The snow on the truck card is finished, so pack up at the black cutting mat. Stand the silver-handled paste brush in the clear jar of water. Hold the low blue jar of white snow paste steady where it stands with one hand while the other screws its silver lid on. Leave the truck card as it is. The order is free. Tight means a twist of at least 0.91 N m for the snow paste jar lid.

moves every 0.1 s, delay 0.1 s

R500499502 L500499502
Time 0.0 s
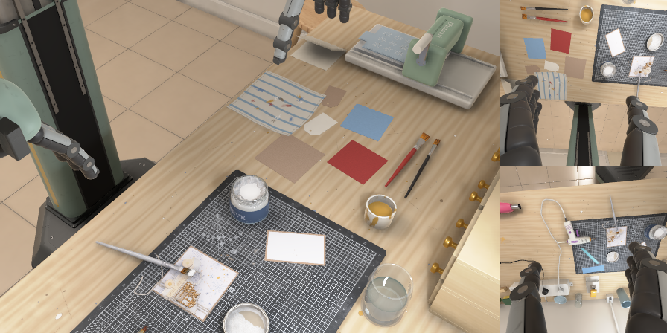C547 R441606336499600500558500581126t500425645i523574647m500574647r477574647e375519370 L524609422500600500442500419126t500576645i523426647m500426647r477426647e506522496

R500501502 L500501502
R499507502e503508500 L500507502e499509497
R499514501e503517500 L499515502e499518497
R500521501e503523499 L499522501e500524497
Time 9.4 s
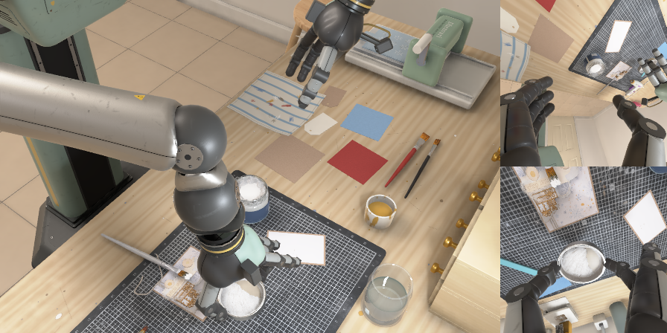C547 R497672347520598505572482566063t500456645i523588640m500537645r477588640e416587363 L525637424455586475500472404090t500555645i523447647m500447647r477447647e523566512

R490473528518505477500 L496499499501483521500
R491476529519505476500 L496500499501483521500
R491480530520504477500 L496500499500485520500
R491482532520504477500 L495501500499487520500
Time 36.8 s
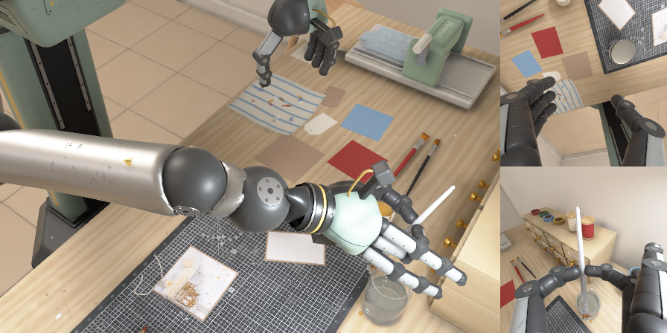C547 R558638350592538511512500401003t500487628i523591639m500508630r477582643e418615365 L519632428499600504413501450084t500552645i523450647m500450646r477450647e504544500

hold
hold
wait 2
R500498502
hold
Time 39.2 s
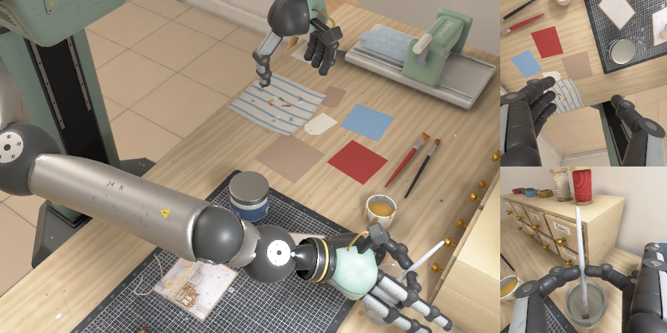C547 R561666350593536510511500401003t500487628i523591639m500508630r477582643e424627372 L519632429499600504413501450084t500552645i523450647m500450646r477450647e504544500

hold
hold
hold
R498498501
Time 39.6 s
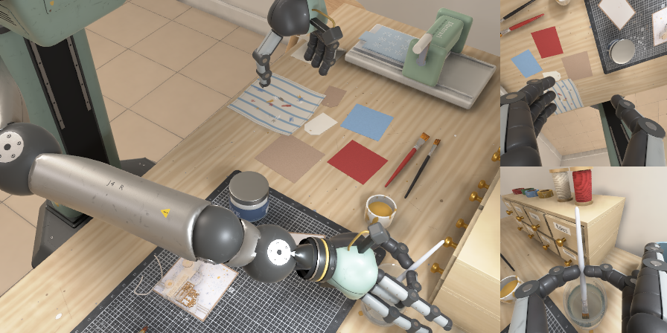C547 R561666351593536510511500401003t500486629i523591639m500507630r477582643e424627372 L519632429499600504413501450084t500552645i523450647m500450646r477450647e504544500

hold
hold
hold
Rt500502499m500498499
Rt500500499m500499500
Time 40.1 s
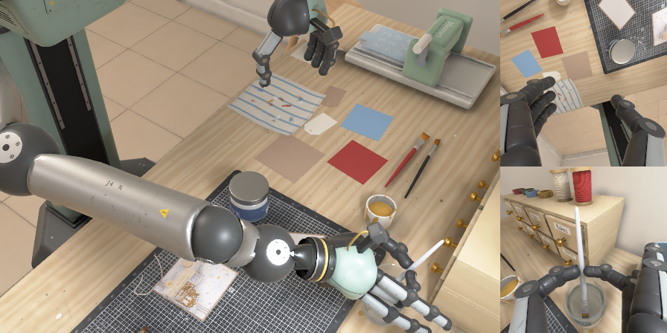C547 R561666350593536510511500401003t500486629i523591639m500507629r477582643e423627372 L519632429499600504413501450084t500552645i523450647m500450646r477450647e504544500

Rt500499500m500501500
hold
Rt500499500m500501499
Rt500498500m500501500
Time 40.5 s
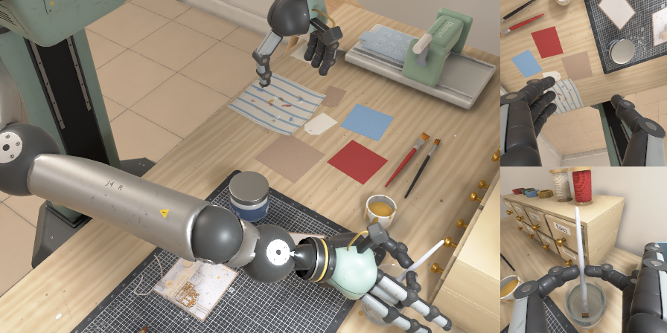C547 R561666350593536510511500401005t500485629i523591639m500508630r477582643e423627372 L519632429499600504413501450084t500552645i523450647m500450646r477450647e504544500

Rt500494500i500501499m500506500r500501499
R497498501t500492500i500506496m500510501r500511494
R490495501t500490500i500507494m500513501r500514492
R481490500t500494500i500509493r500513491
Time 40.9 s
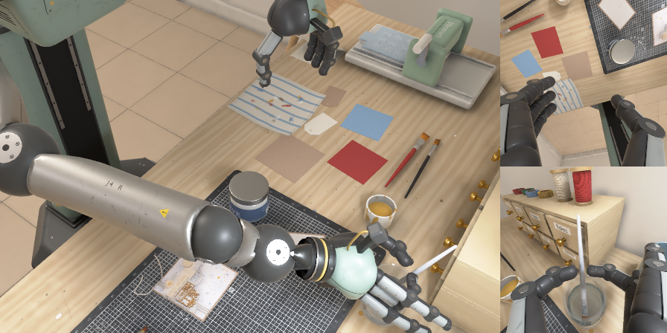C547 R561666350593536510511500401015t500481629i523592638m500513630r477585642e423627372 L519632429499600504413501450084t500552645i523450647m500450646r477450647e504544500

R470482498i500507494r500508494
R462475498r500507494
R460469498r500507493
R463467498i500503497r500504496e463488484
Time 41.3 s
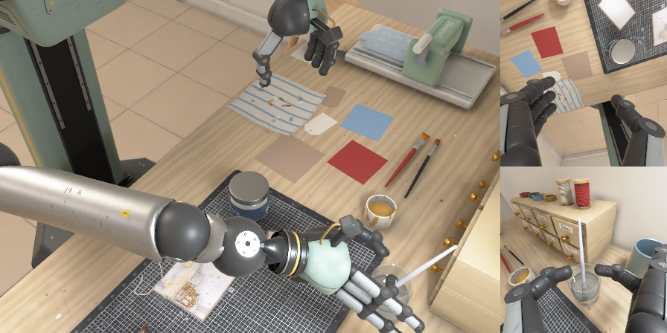C547 R549659349593536509510500401030t500475629i523600631m500523631r477598633e409627364 L519632429499600504413501450084t500552645i523450647m500450646r477450647e504544500

R471470499r500503497
R479475500i500503497r500502498
R489485501
hold
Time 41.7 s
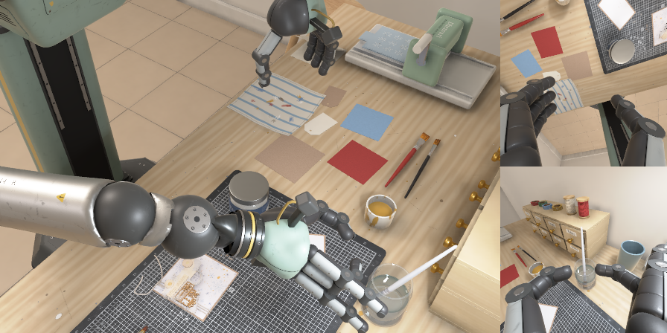C547 R536647348593536510510500401030t500475629i523599632m500523631r477599632e395623358 L519632429499600504413501450084t500552645i523450647m500450646r477450647e504545500

Ri500503498
Rr500503498
Ri500504496
Rr500504496
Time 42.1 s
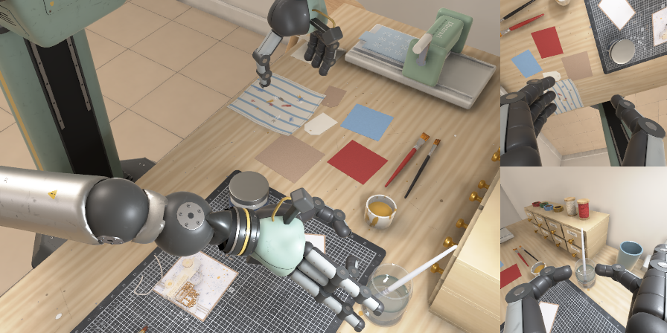C547 R535646348593536510510501401030t500475629i523600632m500523631r477599633e394623358 L519632429499600504413501450084t500552645i523450647m500450646r477450647e504545500

hold
hold
hold
hold
